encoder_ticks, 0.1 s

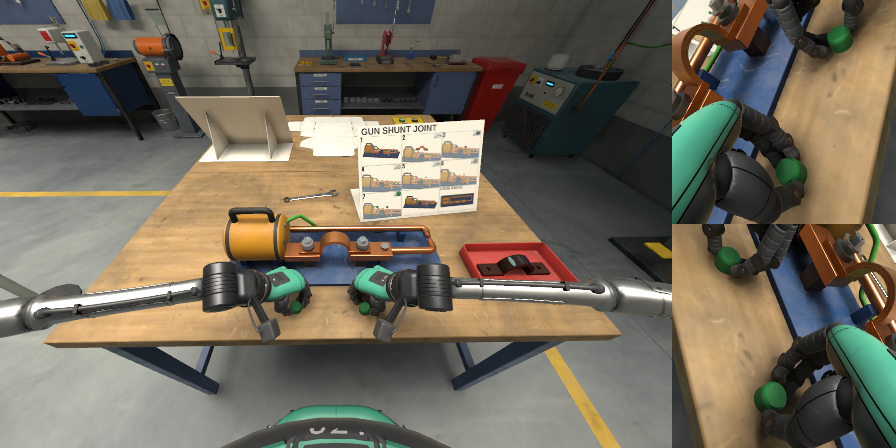R joints 71 57 -104 128 32 -44 47, 350 -70 7, 0 0 -100, 71 70 1, 22, tips 16 25 124, 23 68 125, 6 56 126, -10 40 65, -21 39 59. L joints 61 64 -94 129 37 -43 37, 346 96 7, -1 -1 -100, -71 70 0, 18, tips 15 -29 124, 25 -62 125, 5 -63 125, -10 -40 60, -21 -40 54. Torso joints 333. Base. Head 0 42. Camera 103 0 521, 71 0 -70, 0 -100 0
2854,2698,869,3504,2415,1548,2585,22,16,25,124,23,68,125,6,56,126,-10,40,65,-21,39,59,2745,2771,983,3517,2471,1562,2473,18,15,-29,124,25,-62,125,5,-63,125,-10,-40,60,-21,-40,54,333,0,0,2048,2049,2526

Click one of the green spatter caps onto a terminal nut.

2861,2699,872,3512,2425,1541,2583,2,16,39,121,22,62,124,5,46,122,-10,40,62,-20,39,56,2750,2774,986,3523,2479,1557,2470,3,18,-55,115,22,-47,120,5,-51,120,-10,-41,57,-21,-41,52,333,0,0,2048,2049,2526
